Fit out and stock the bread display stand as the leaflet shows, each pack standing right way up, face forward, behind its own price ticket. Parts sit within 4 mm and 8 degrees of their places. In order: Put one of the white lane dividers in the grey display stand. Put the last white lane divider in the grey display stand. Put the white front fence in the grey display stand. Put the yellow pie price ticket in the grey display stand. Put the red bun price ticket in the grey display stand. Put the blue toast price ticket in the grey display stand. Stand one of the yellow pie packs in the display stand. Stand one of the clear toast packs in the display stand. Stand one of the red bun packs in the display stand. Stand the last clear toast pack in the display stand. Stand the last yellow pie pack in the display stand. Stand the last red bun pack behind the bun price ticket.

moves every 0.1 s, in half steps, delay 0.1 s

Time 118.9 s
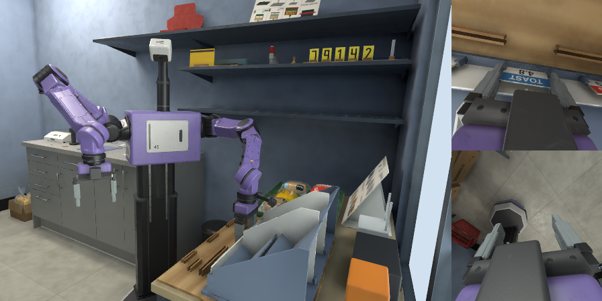C509 R392584468500600500412500453094e336485512 L516615479501600500548500588089e520530557

hold
L500500500500500500510
hold
L502496500
L500476502
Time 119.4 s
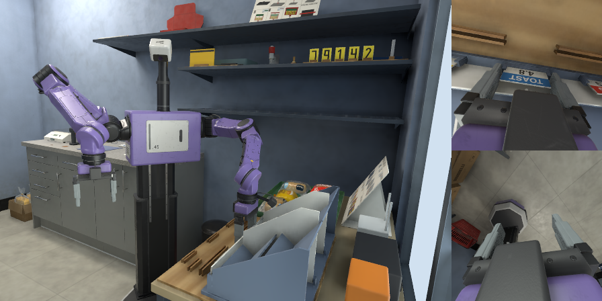C509 R392584468500600500412500453094e336485512 L516615479501600500548500588094e520530557

L502452502
L501430510
L506416523
L510408545
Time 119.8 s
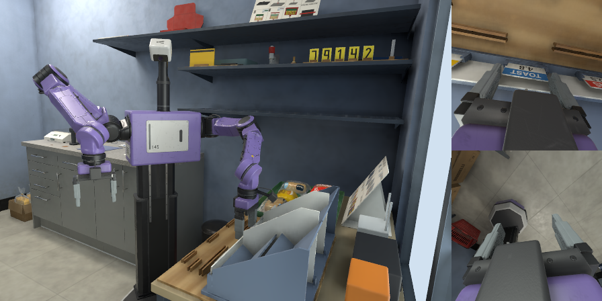C509 R392584468500600500412500453094e336485512 L516609479501600499548500588094e521526558

L518404566
L521404582e557430584
L522404590
L520404590
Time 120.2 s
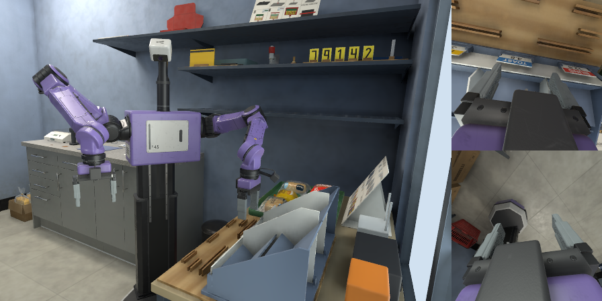C509 R392584468500600500412500453094e336485512 L519594488501600499548500588094e528514568

L520408588
L515422574
L513440559
L509464537
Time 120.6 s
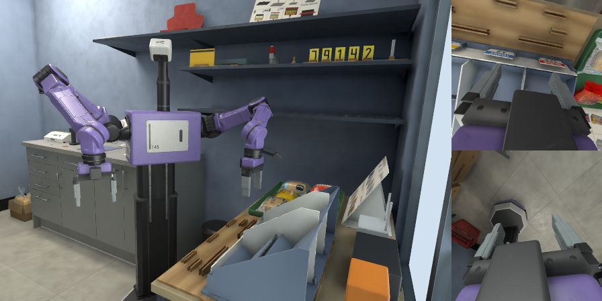C509 R392584468500600500412500453094e336485512 L522579502501600498548501588094e535505583

L504482518
hold
hold
hold
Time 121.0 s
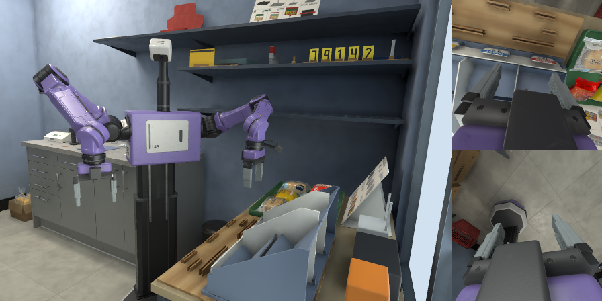C509 R392584468500600500412500453094e336485512 L523575506501600499548500588094e537502588

hold
B504500500
B517500500
B533500500
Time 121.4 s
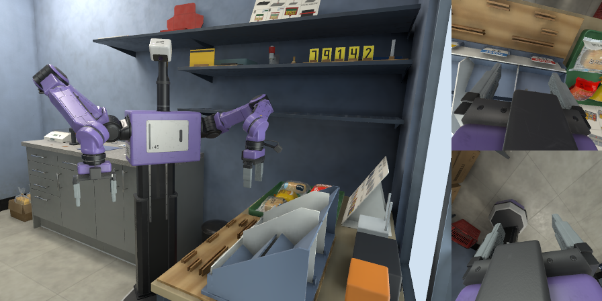C509 R392583468500600500412500453094e336485512 L523574506501600499548500588094e537502587

B543500501
B545500501
B538500501
B523500501
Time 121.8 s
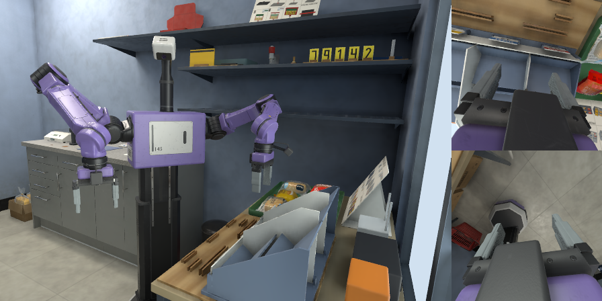C509 R400584453500600500412500453094e343485498 L531575491501600500548500588094e544502573

hold
hold
hold
hold
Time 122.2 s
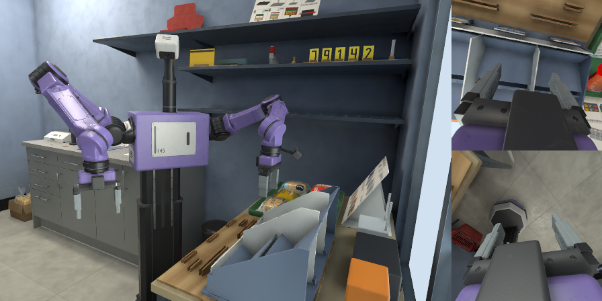C509 R403584448500600500412500452094e346485492 L534575487501600500548500588094e547502568

hold
hold
hold
hold
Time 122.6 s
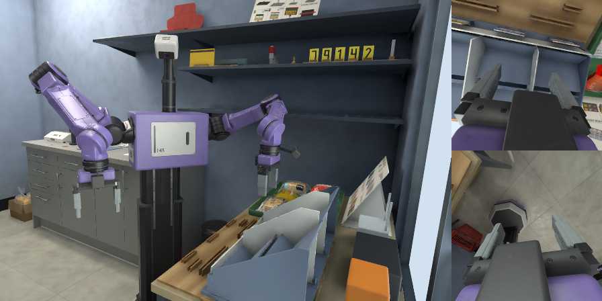C509 R403584447500600500412500453094e346485492 L534575486501600500548500588094e547502568

hold
hold
hold
hold
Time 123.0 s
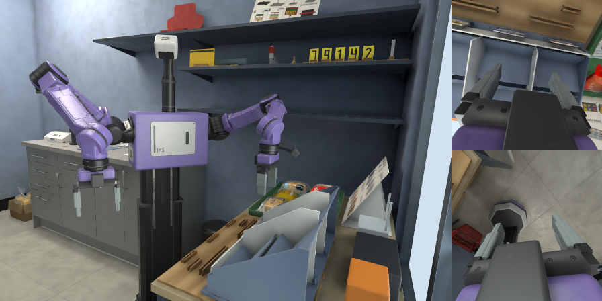C509 R403583449500600500412500453094e346485492 L534574487501600499548500588094e547502568

hold
Le512524503
Le524550504
L500500500e530568505
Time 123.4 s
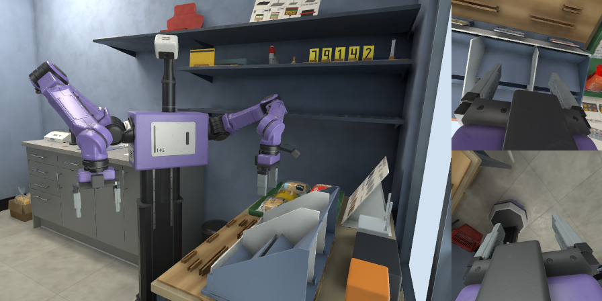C509 R403584448500600500412500453094e346485492 L534574487501600499548500588094e547503568

Le528574503
Le522572500
Le518572500
Le514574497
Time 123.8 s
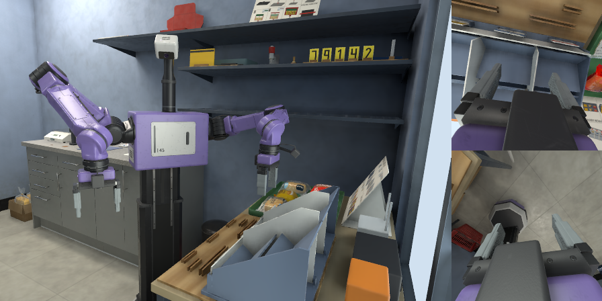C509 R403584448500600500412500453094e346485492 L534574487501600500548500588094e552514569

Le511576495
Le507574495
Le503570492
hold
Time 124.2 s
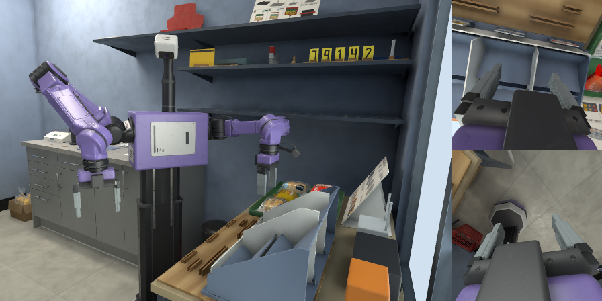C509 R403584448500600500412500453094e346485492 L534574487501600500548500588094e554526568

hold
hold
hold
hold
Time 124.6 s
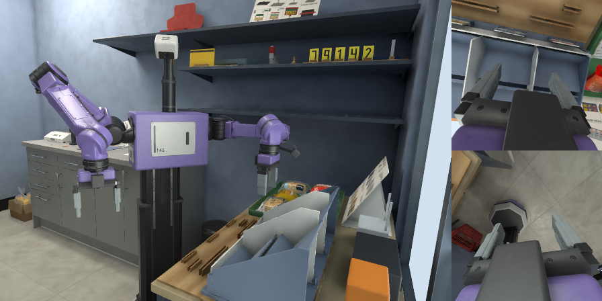C509 R403584448500600500412500453094e346485492 L534574487501600499548500588094e554532567

L520496520500496500500
L542492542500490500500e518502546
L570486571500482500500e525500577
L586482588500478500500e525498595
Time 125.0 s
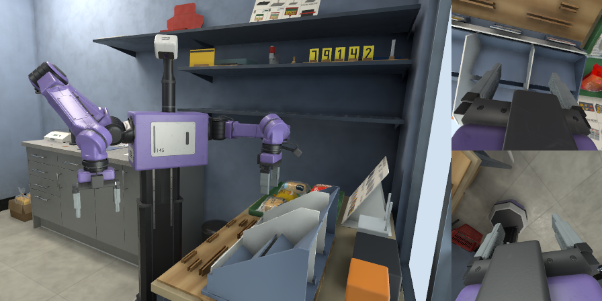C509 R403584448500600500412500453094e346485492 L538574490501600499545500589094e555532570

L597480599500476500500e522494605
L601480604500474500500e516492606
L601480604502474500500e510494607
L601478604502474500500e503494599
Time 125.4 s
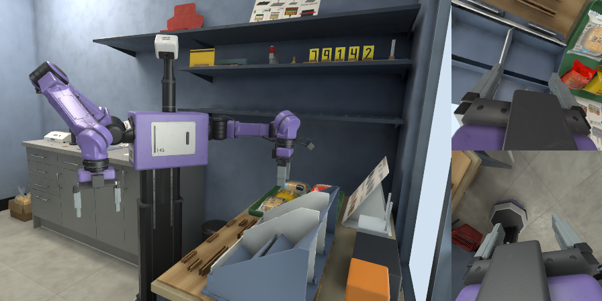C509 R403584448500600500412500453094e346485492 L553571506501600499532501595094e559531586

L601480604502474500500
L601482604502474500500
L601488606500474500500
L601494606500476500500
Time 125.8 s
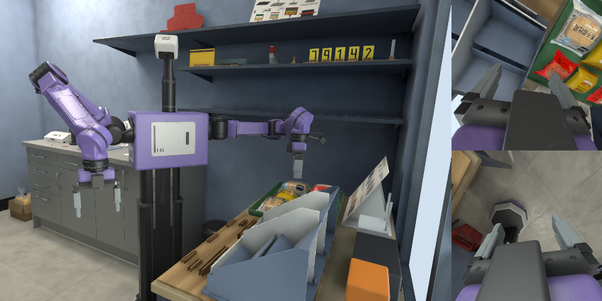C509 R403584448500600500412500453094e346485492 L570567523501600500518500598094e559530603

L600504608500476500500
L598514608502478500500
L596526607502478500500
L593536605502480500500
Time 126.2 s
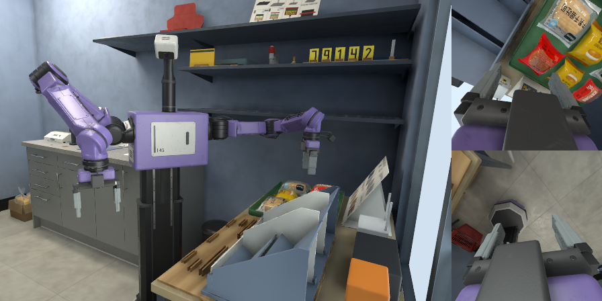C509 R403584448500600500412500453094e346485492 L586568540500600499505501600094e557530616

L591544605500480500500
L589550605500482500500
L589552605500482500500
L587554604500482498500
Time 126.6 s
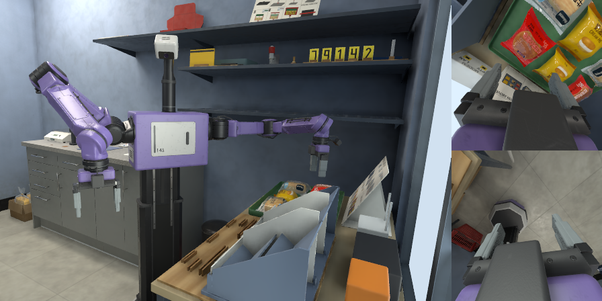C509 R403584448500600500412500453094e346485492 L602576557500600500494500600094e554531624

L587554604500482498500
L585558604500482498500
L581562604500480498500
L577568604500478498500
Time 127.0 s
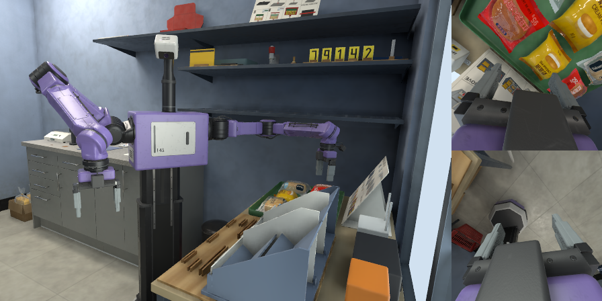C509 R403584448500600500412500453094e346485492 L616585574500600500483500599094e552532628

L569576601500474498500
L561580598500472498500
L549572583502476498500
L536558566502480498500
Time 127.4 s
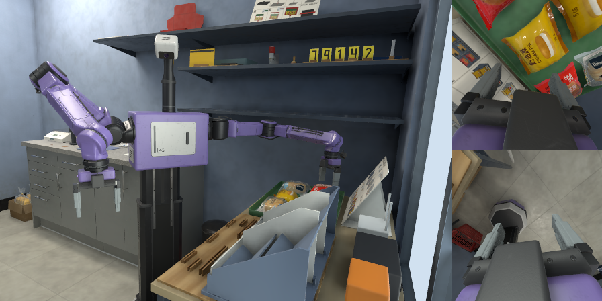C509 R403584448500600500412500453094e346485492 L627597590500600500469500595094e552533628

L522536540
L510518519500494498500
hold
hold
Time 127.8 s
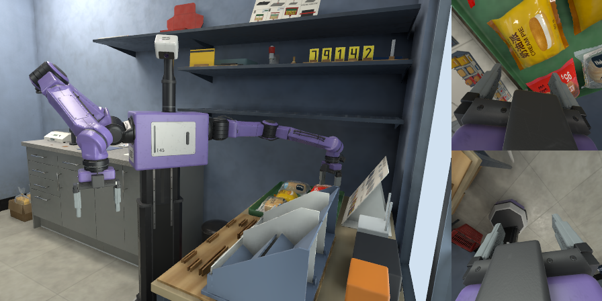C509 R403584448500600500412500453094e346485492 L631603597500600500463500593094e553534626

hold
L498526498
L498552496500502500500
L496576496
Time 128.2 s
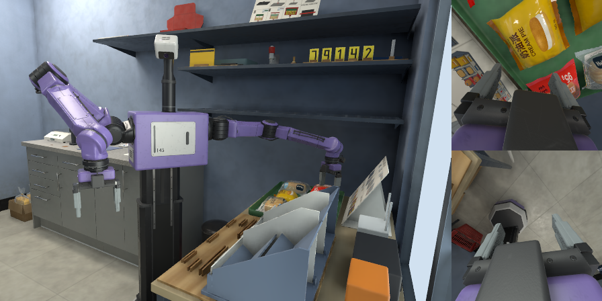C509 R403584448500600500412500453094e346485492 L631605597500600500463500593094e553534626

L496582498500502500500
L496572498
L498558500
L498546500
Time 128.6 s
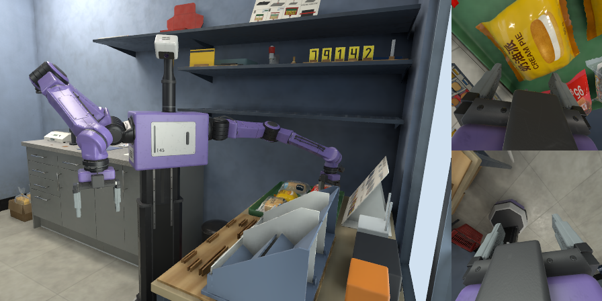C509 R403584448500600500412500453094e346485492 L630618596500600500464500593094e555536622

L500540500
L500538500
L500536498
L500526500
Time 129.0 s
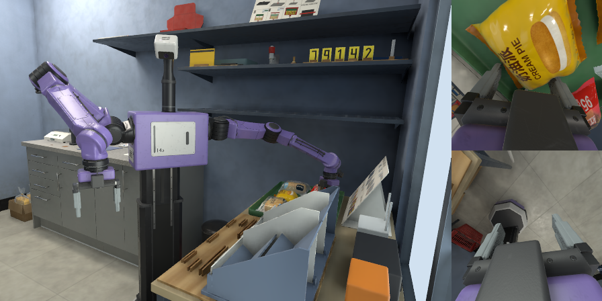C509 R403584448500600500412500453094e346485492 L630624596500600500464500593094e556537619

L500518500
L500512502500502500490
L500510500502502500490
L500510500502502500490
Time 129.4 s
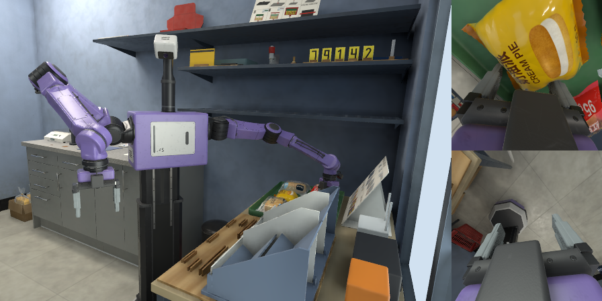C509 R403584448501600500412500453094e346485492 L630626596501600499464501593084e556538618

L498508500502500500490
L498508500502500500490
L498508502502500502490
L498508502502502502490
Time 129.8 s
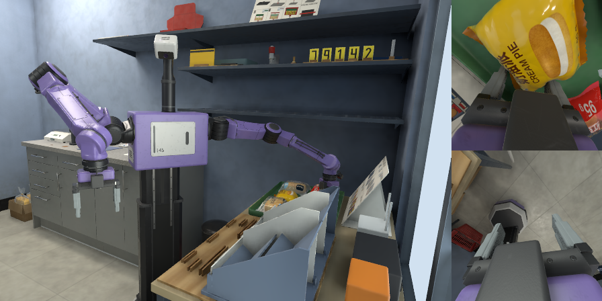C509 R403584448501600500412500453094e346485492 L630626596501600499464501593067e556538618

L500508502502502502490
L500508502502502500490
L498508502502500500490
L498508502502500500490
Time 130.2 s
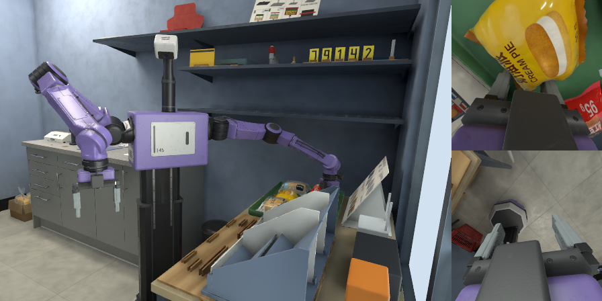C509 R403584448500600500412500453094e346485492 L630626596501600499465501593053e556538618

L498508504502500500490
L500508504502500502490
L500508504504500502490
L500508504504500502490
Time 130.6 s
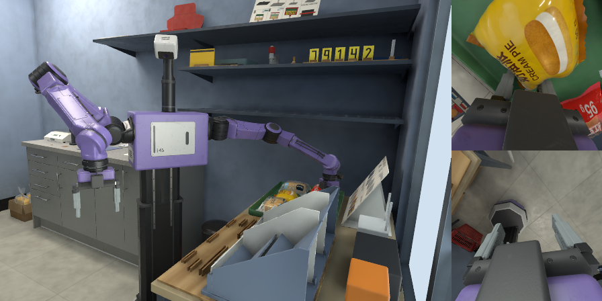C509 R403584448500600500412500453094e346485492 L630626596501600499464502593041e556538618

L498508504504500500490
L498508504502502500490
L498508504502502500490
L500506504502500500490
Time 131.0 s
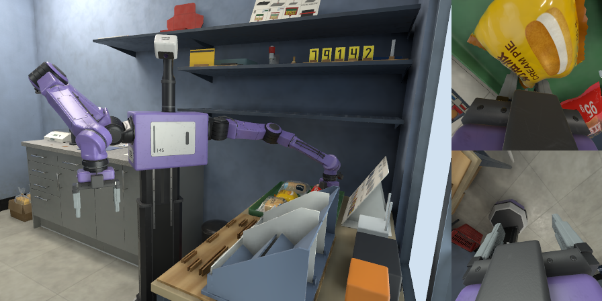C509 R403584448500600500412500453094e346485492 L630626596501600499464501593032e556538618

L500506504502500500490
L500506504502500500490
L500508504502500500490
L500508504502500500490
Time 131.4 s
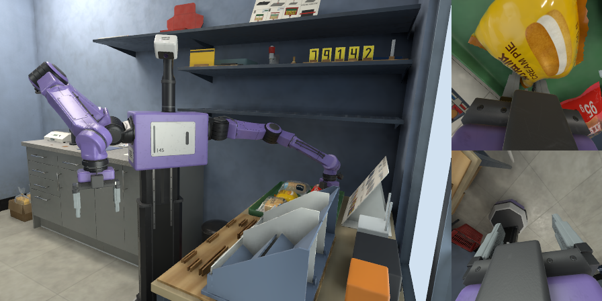C509 R403584448500600500412500453094e346485492 L630626596501600499464501593026e556538618

L500508504502502500490
L500506504502502500490
L500506504502502502490
L500508504502500502490
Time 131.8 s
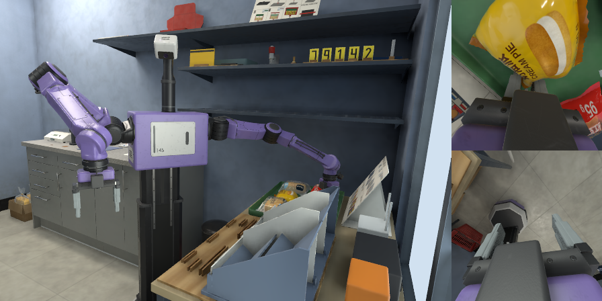C509 R403584448501600500412500453094e346485492 L630626596501600499464501593023e556538618

L500508504502500500490
hold
hold
hold
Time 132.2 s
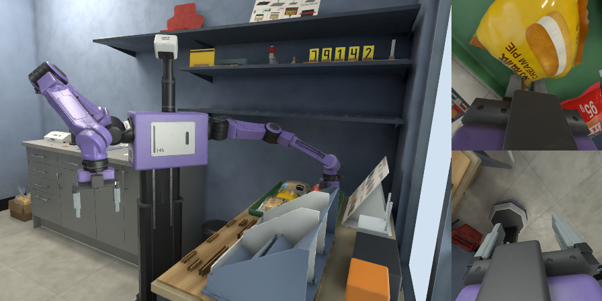C509 R403584448501600500412500453094e346485492 L630626596501600499464501593022e556538618

hold
hold
L498482504
L498456504
L498428502
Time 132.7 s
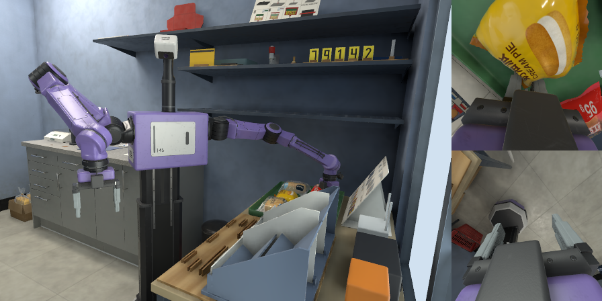C509 R403584448500600500412500453094e346485492 L630625596501600499464501593021e556538618

L496412500
L489402487
L480400474
L465406448502502502500
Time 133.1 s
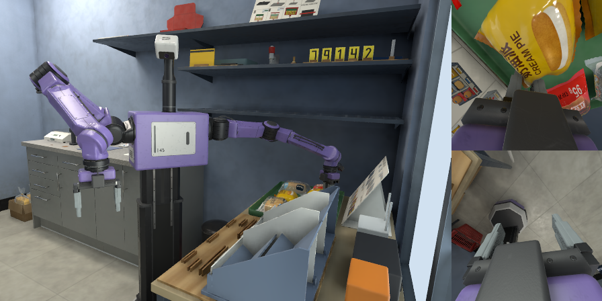C509 R403584448500600500412500453094e346485492 L630613596501600500464501593021e554535625

L452412429
L440418412500502502500
L435420404500502502500
L433422399498504500500
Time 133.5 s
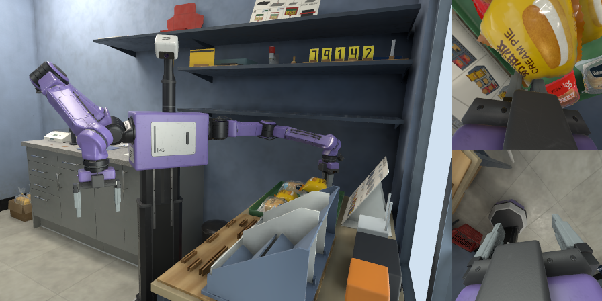C509 R403584448500600500412500453094e346485492 L623598586501600500465500594021e551533629

L433422397496504498500
L433424397492504495500
L433422397491502493500
L433422397489502489500
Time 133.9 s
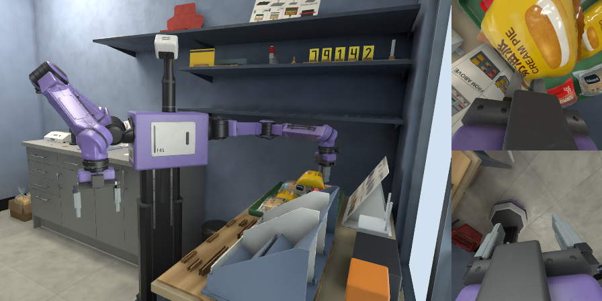C509 R403584448500600500412500453094e346485492 L612586570503600498467503594021e551533630

L435420398487502487500
L435420398485504485500
L437422398483504484500
L438428394483504484500
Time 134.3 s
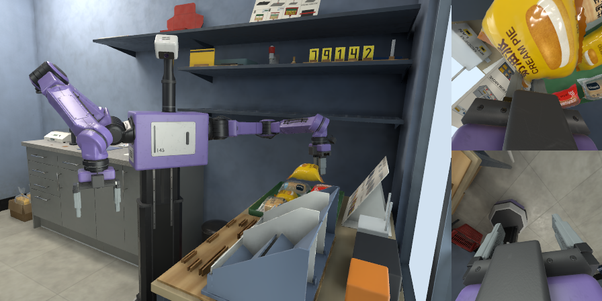C509 R403584448500600500412500453094e346485492 L602573553511599492468511594021e552532628

L438436390484502482500
L436444384484502482500
L435454379484502482500
L435464377485502485500
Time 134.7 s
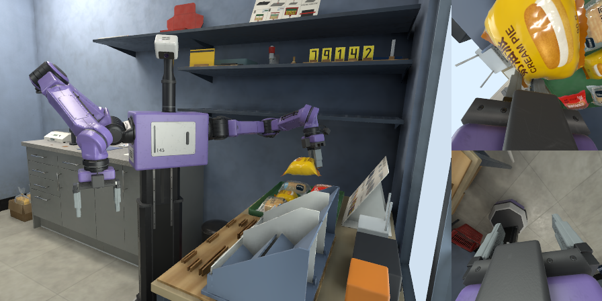C509 R403584448500600500412500453094e346485492 L592562535520596483472523593021e555530622

L437472376485502485490e521486424
L437476374485502485500e518488415
L438480372485502485492e516494409
L438480372485502485493e511492405
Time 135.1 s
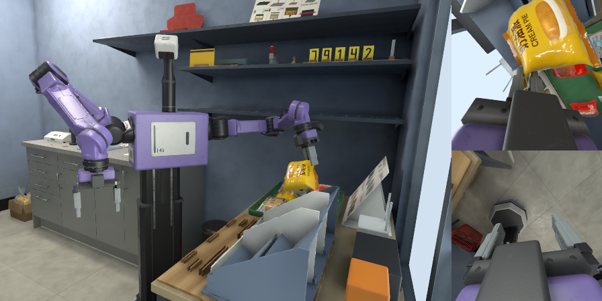C509 R403584448500600500412500453094e346485492 L581556515528593475475532591014e558527610

L436480371485502485494
L435480373485502485495
L437478374483500484500
L437478374483500484500
